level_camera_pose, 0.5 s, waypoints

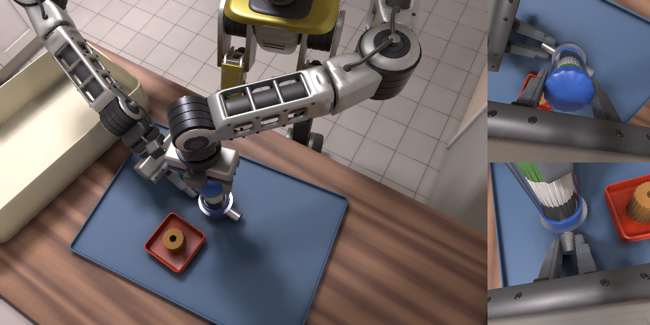R -136 745 304, 62 65 -45, -59 0 -81, 20. L -90 649 272, 0 100 0, 95 0 -30, 59. Base. Camera 1590, -4 90 43, 100 4 0
R466686326562565455441500419020 L477662318500600500595500470059 B500500500

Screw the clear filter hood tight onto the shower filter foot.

R466686326562565455441500419000 L477662318500600500523500403055
